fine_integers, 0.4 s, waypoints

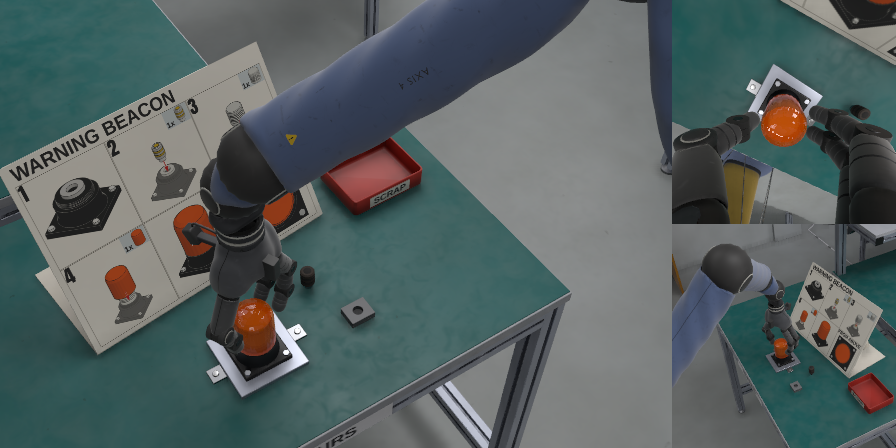R 723 41 91, 0 -1 -100, 41 -91 1, 64, tips 0 -44 177, 15 42 178, -15 42 178. Camera 89 351 1080, 54 -38 -75, -58 -81 -1
72326,4117,9054,30638,6644,12,6351,0,-4388,17670,1517,4218,17765,-1517,4206,17795

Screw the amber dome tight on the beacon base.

72340,4098,9049,30650,6617,4,4909,0,-3701,17673,1517,3479,17770,-1517,3375,17800
